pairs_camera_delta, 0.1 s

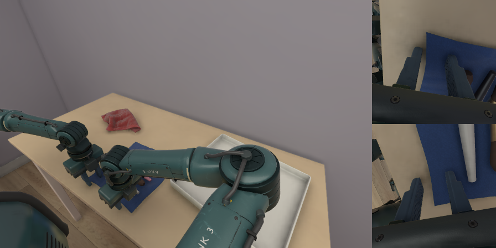R -199 244 552, -17 74 65, 55 -48 69, 32. L -338 199 635, -1 82 57, 55 -48 69, 32. Base. Camera 548, 1 -82 -58

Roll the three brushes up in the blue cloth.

R: position x=+0 y=+4 z=+3 | L: position x=+0 y=+2 z=+1 rotation rx=-0.3 ry=+0.0 rz=+0.1 grip=+1 | base forward=+0 left=+0 turn_left=+0.0
